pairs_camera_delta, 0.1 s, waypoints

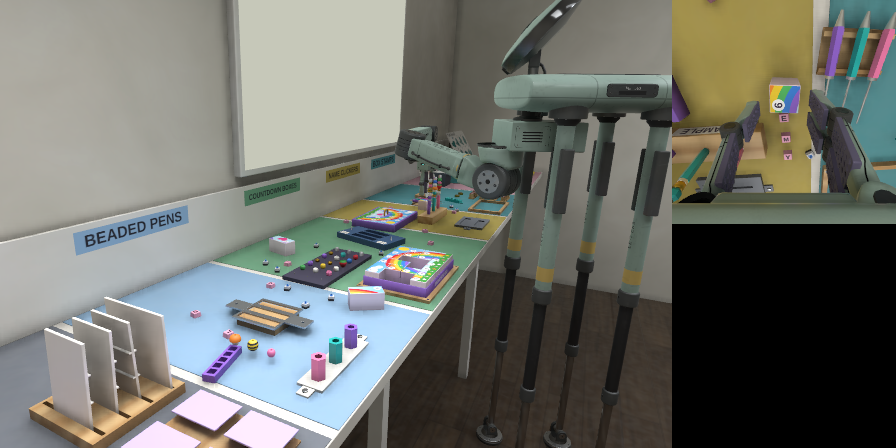R 390 -147 2006, -1 97 26, 56 -21 80, 54. Base. Camera 460, 1 -97 -26

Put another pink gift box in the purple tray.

position x=+0 y=+19 z=+5 rotation rx=+0.1 ry=-0.1 rz=-0.1 | base forward=+0 left=+0 turn_left=+0.0
